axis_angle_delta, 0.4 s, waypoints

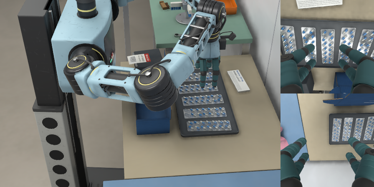R 439 -127 1090, 0 0 -100, -12 99 0, 83, tips 19 -49 131, 19 50 131, -19 50 131, -19 -50 131. L 472 166 926, 0 0 -100, 15 -99 0, 48, tips 19 32 131, 19 -33 131, -19 -33 131, -19 33 131. Base. Camera 346 -1301 1961, -8 77 -63, 100 7 -3

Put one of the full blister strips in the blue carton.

right position: 0.0 0.0 0.0; gripper: 8.3; thumb: 0.0 0.0 0.0; index: 0.0 0.0 0.0; middle: 0.0 0.0 0.0; ring: 0.0 0.0 0.0
left position: -0.2 -0.2 -4.7; rotation: -0.38 -0.80 0.47 0.4; gripper: 5.4; thumb: 0.0 0.3 0.1; index: 0.0 -0.2 0.0; middle: 0.0 -0.2 0.0; ring: 0.0 0.2 0.0
base: 0.0 0.0 0.0
